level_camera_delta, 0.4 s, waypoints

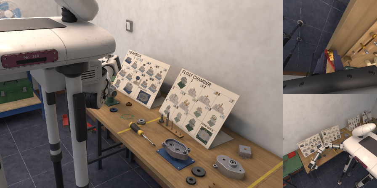R -350 730 1444, 36 92 -12, 31 0 95, 19. Base. Camera 753, 2 43 90, 100 -6 0

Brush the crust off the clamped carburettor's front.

R468503530501517500495
